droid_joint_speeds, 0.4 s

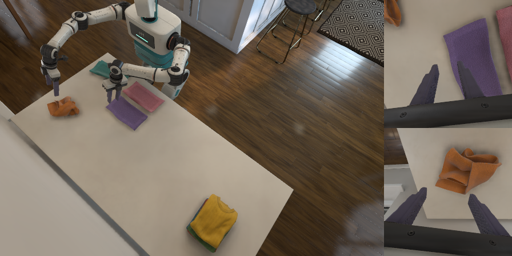R joints 102 13 -98 40 -91 80 -141, 711 -201 953, 33 -8 -94, 23 97 -1, 90. L joints 107 34 -98 97 -85 77 -39, 531 109 940, 25 -13 -96, -94 19 -27, 40. Torso joints 281. Base. Camera 944 901 2128, -42 -23 -88, -61 79 9

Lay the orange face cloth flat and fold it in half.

[-0.02, 0.13, -0.06, 0.19, -0.12, -0.15, 0.21, 0.53, -0.05, -0.34, 0.01, -0.16, -0.24, -0.17, 0.02, 0.76, 0.000, 0.000, 0.000, 0.000]
